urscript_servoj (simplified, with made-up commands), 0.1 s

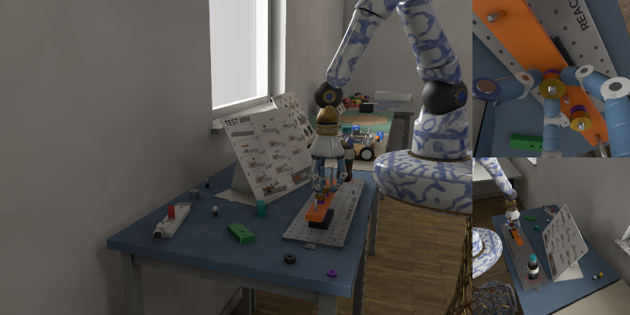R joints -48 25 -18 132 19 25 -103, 344 175 102, 0 0 -100, -45 89 0, 23, tips 0 -18 147, 18 9 147, -18 11 147. Torso joints 584. Base. Camera 154 1239 445, 38 -89 -24, -92 -39 -2
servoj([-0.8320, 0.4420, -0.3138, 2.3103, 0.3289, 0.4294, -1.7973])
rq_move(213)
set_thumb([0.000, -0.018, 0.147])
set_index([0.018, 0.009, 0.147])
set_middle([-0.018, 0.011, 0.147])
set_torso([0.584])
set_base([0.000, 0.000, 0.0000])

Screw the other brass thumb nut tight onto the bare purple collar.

servoj([-0.9311, 0.4570, -0.4244, 2.3152, 0.4471, 0.4432, -1.3978])
rq_move(247)
set_thumb([0.000, 0.006, 0.132])
set_index([-0.014, -0.008, 0.124])
set_middle([0.014, -0.008, 0.124])
